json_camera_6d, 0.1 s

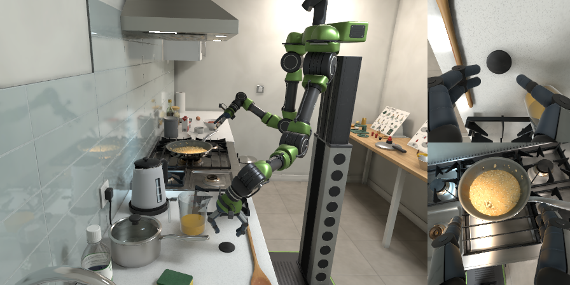R 16 -107 1930, -69 68 25, 7 -28 96, 126, tips 0 -75 146, 12 74 147, -12 74 147. L 51 326 1084, -3 96 29, -100 -5 6, 58, tips 0 38 136, 12 -37 137, -12 -37 138. Base. Camera 685, 3 -96 -29
{"right": {"position": [0.016, -0.107, 1.930], "rotation": [-0.725, -0.673, -0.150, 0.066, -0.285, 0.956], "gripper": 0.126, "thumb": [0.000, -0.075, 0.146], "index": [0.012, 0.074, 0.147], "middle": [-0.012, 0.074, 0.147]}, "left": {"position": [0.051, 0.326, 1.084], "rotation": [-0.075, 0.287, -0.955, -0.997, -0.052, 0.063], "gripper": 0.058, "thumb": [0.000, 0.038, 0.136], "index": [0.012, -0.037, 0.137], "middle": [-0.012, -0.037, 0.138]}, "base": [0.000, 0.000, 0.000]}

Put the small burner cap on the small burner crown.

{"right": {"position": [0.016, -0.107, 1.930], "rotation": [-0.724, -0.673, -0.150, 0.066, -0.284, 0.956], "gripper": 0.126, "thumb": [0.000, -0.075, 0.146], "index": [0.012, 0.074, 0.147], "middle": [-0.012, 0.074, 0.147]}, "left": {"position": [0.050, 0.343, 1.090], "rotation": [-0.075, 0.284, -0.956, -0.997, -0.029, 0.070], "gripper": 0.058, "thumb": [0.000, 0.038, 0.137], "index": [0.012, -0.037, 0.137], "middle": [-0.012, -0.037, 0.137]}, "base": [0.000, 0.000, 0.000]}
